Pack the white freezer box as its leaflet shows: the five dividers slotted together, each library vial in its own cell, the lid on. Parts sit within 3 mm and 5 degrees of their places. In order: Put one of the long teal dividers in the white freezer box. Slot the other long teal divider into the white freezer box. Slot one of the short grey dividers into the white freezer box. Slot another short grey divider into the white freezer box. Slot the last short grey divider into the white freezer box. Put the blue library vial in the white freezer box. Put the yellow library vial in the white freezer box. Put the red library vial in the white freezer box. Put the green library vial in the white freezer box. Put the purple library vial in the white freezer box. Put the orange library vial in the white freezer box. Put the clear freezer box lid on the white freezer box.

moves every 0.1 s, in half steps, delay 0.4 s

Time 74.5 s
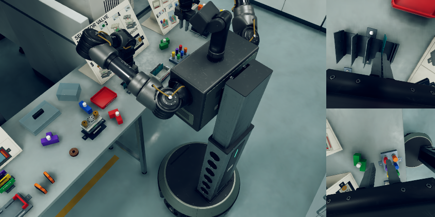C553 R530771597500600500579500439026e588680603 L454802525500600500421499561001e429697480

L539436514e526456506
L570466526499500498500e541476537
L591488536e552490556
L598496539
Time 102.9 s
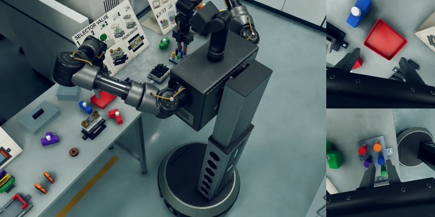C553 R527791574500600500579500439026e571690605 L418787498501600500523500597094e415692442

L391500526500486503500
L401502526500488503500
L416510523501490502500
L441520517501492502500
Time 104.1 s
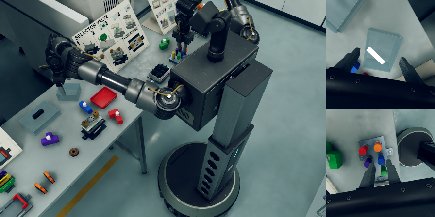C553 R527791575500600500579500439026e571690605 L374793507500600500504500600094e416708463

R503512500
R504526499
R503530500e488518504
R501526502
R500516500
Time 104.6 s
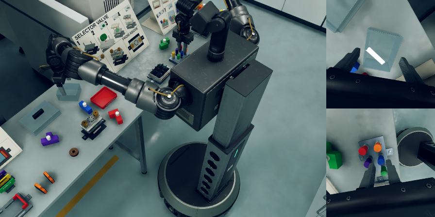C553 R527791575500600500579500439026e571690605 L374793507500600500504500600094e416708463

hold
hold
hold
R500498500500500500473
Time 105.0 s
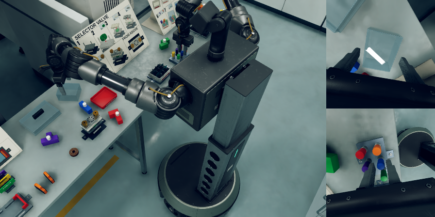C553 R528797575500600500579500439026e569694606 L374793507500600500504500600094e416708463

hold
R500500500
hold
hold
hold
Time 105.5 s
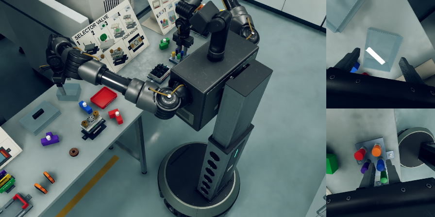C553 R528797575500600500579500439026e569694606 L374793507500600500504500600094e416708463

R502480499
R502458499
R500430500
R499416498
R482418485e505438469
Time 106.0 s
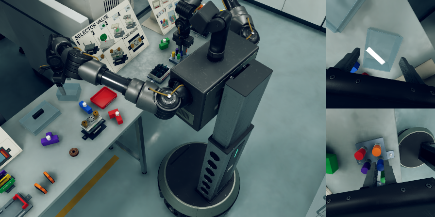C553 R528796575500600500579500439016e569693605 L374793507500600500504500600094e416708463

R463438468e473448462
R438466451e435468460
R420486439e412486459
R414498433e402496454
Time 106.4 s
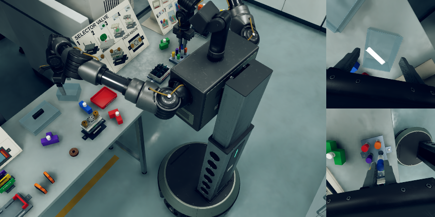C553 R527780574499600500579500439016e574682602 L374793507500600500504500600094e416708463

R416500432e407500451
R418502433e412502447
R418500433
R417500434
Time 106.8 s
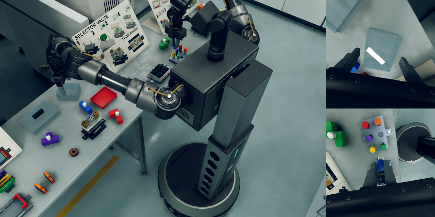C553 R512776562500600500579500439016e557677593 L374793507500600500504500600094e416708463

R419502434
R437514449
R459526466
R481536487
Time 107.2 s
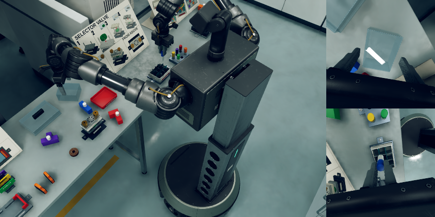C553 R495776548500600500579500439016e540678581 L374793507500600500504500600094e416708463

R495536496
R501524502
hold
R500500500
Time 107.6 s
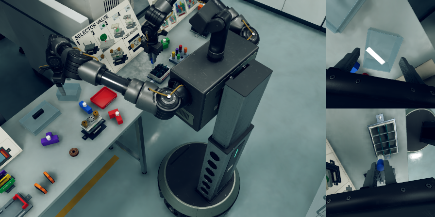C553 R485780540500600500579500439016e531681575 L374793507500600500504500600094e416708463

hold
hold
R501510502
R501520502
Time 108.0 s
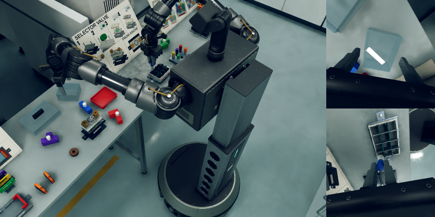C553 R485784540500600500579500439016e529685575 L374793507500600500504500600094e416708463

R500532500
R500536500
R500540500
R501536502e489522498
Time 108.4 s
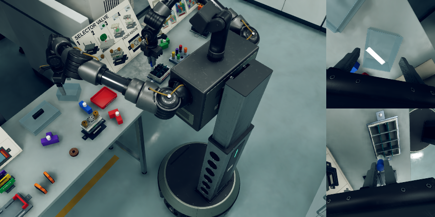C553 R485786541500600500579500439016e528686575 L374793507500600500504500600094e416708463

R501528502
R502518499
R502510499
hold
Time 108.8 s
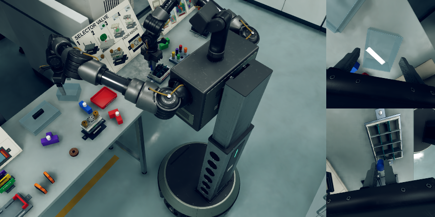C553 R485792540500600500579500439016e526690575 L374793507500600500504500600094e416708463

R500500500
hold
hold
R500500500499500498511
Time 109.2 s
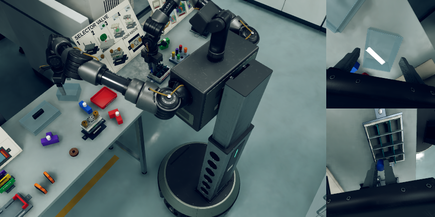C553 R485796541500600500579500439016e525693575 L374793507500600500504500600094e416708463

hold
R500500500500500500500
hold
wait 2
R500488500
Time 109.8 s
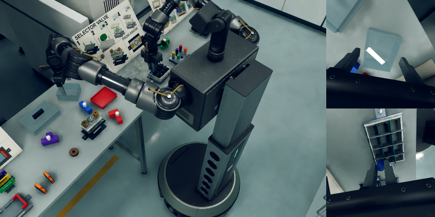C553 R485796541500600500579499439027e525693575 L374793507500600500504500600094e416708463

R500466500
R513454515
R538454540
R562468564
R574486577
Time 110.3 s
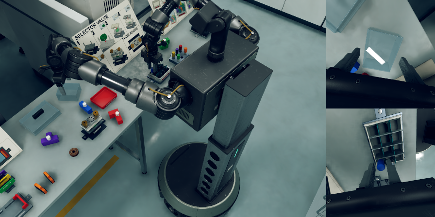C553 R485795541500600500579500439027e525693575 L374793507500600500504500600094e416708463

R578498582e581488563
R579500584e586490559
R575500579e587494554
R572502574
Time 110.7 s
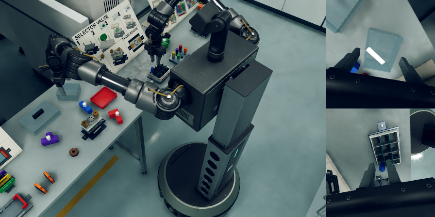C553 R494786550500600500579500439027e538686585 L374793507500600500504500600094e416708463

R556512558
R531526534
R512528514
R502516503
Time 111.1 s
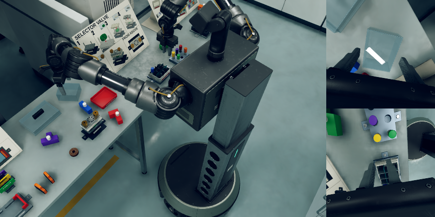C553 R509786566500600500579500439027e556685596 L374793507500600500504500600094e416708463

hold
hold
hold
R498512501
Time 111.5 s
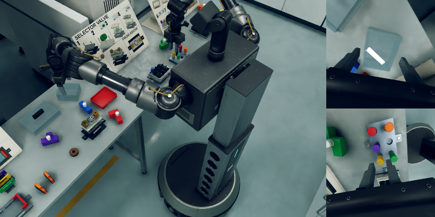C553 R515791573500600500579500439027e560688600 L374793507500600500504500600094e416708463

R497524500
R499530498
R500526500
hold
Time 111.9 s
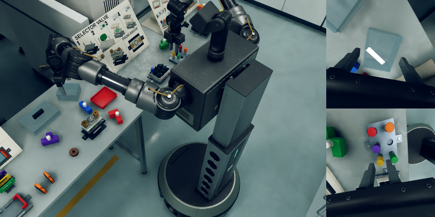C553 R516791573500600500579500439027e560689600 L374793507500600500504500600094e416708463

R500506500
R500500500
R500500500500500500473
hold
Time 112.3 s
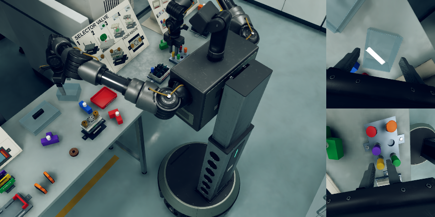C553 R515797573500600500579499439027e558693601 L374793507500600500504500600094e416708463

hold
hold
hold
hold
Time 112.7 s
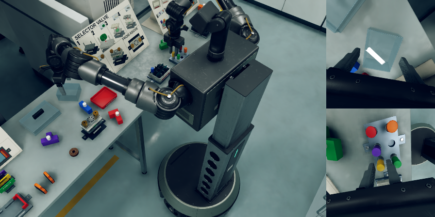C553 R515797573500600500579500439021e558693601 L374793507500600500504500600094e416708463

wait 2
R502480499
R500458500
R500430500e523444484
R499416496
R485418482
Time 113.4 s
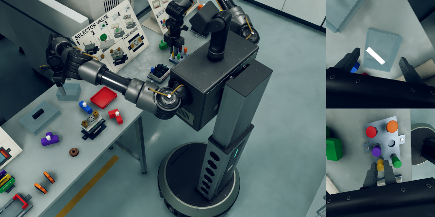C553 R515796573500600500579500439016e558692601 L374793507500600500504500600094e416708463

R466436465
R445464446
R431488434
R425500425e416498447
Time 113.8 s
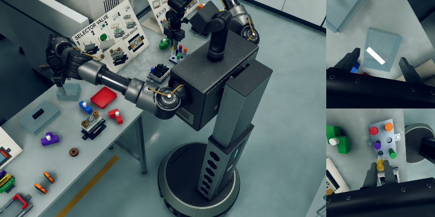C553 R514780572500600500579500439016e562681597 L374793507500600500504500600094e416708463

R428502426e422500445
R444512442e436510457
R462526460e450520474
R483538483
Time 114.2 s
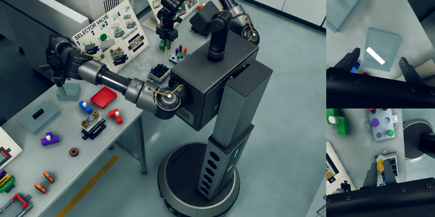C553 R503776561501600500579499439016e553678591 L374793507500600500504500600094e416708463

R495538496
R500526500
R500508500
hold
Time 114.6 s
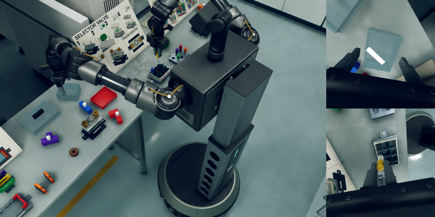C553 R493780550501600500579499439016e538681581 L374793507500600500504500600094e416708463

hold
hold
R501510502
R501520502
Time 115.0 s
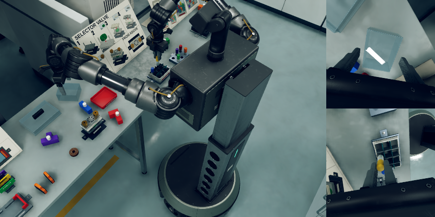C553 R493784550500600500579500439016e537683582 L374793507500600500504500600094e416708463

R501532502
R500536500
R500540500
R500538500
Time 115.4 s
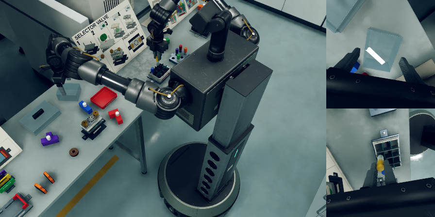C553 R493785550500600500579500439016e536683582 L374793507500600500504500600094e416708463

R500530500
R500518500
hold
R503502500
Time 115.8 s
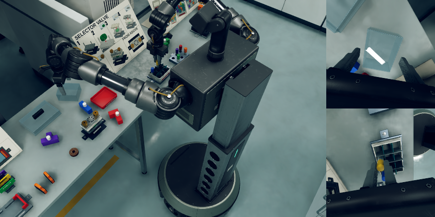C553 R493793550501600500579499439016e533690583 L374793507500600500504500600094e416708463

hold
hold
R500500500
R500500500500500500511
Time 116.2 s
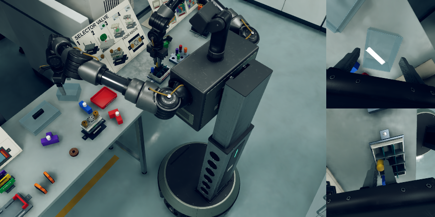C553 R493796550500600500579500439016e532692583 L374793507500600500504500600094e416708463

hold
hold
hold
R500490500
R500470500
